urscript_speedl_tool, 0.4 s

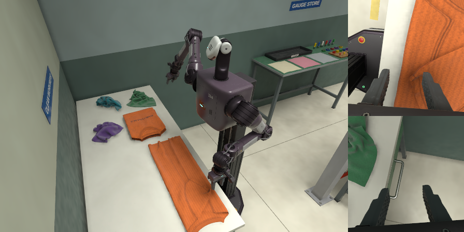R -62 907 1724, -29 88 37, 78 0 62, 47. L 210 1028 726, 0 100 -1, -88 0 -48, 47. Base. Camera 1921, -2 60 80, 100 3 0

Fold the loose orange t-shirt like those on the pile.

speedl(in_tool([0.002, 0.000, 0.001, 0.00, 0.00, 0.00]), a=5) # right
rq_move(146) # right
speedl(in_tool([0.000, 0.000, 0.000, 0.00, 0.00, 0.00]), a=5) # left
rq_move(146) # left
set_base([-0.023, -0.037, 0.491])
